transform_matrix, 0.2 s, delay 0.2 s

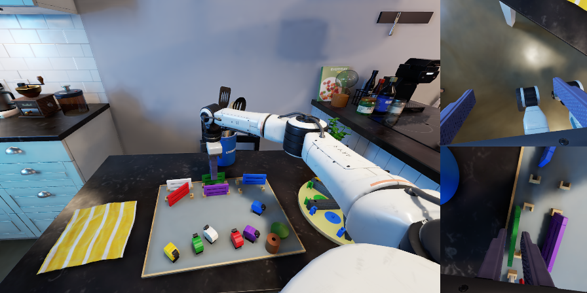R 577 -420 54, 0 0 -100, -86 51 0, 23. L 396 194 200, 0 0 -100, 0 -100 0, 128. Base. Head -42 31. Camera 137 -60 526, 64 -57 -51, -67 -74 0
right matrix: -0.505 -0.863 -0.003 0.577 -0.863 0.505 -0.004 -0.420 0.005 0.000 -1.000 0.054; gripper: 0.023
left matrix: 1.000 0.001 -0.001 0.396 0.001 -1.000 -0.001 0.194 -0.001 0.001 -1.000 0.200; gripper: 0.128
base: 0.000 0.000 0.000
head: -0.734 0.540

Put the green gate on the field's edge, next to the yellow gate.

right matrix: -0.512 -0.859 -0.001 0.577 -0.859 0.512 -0.005 -0.420 0.005 -0.001 -1.000 0.049; gripper: 0.000
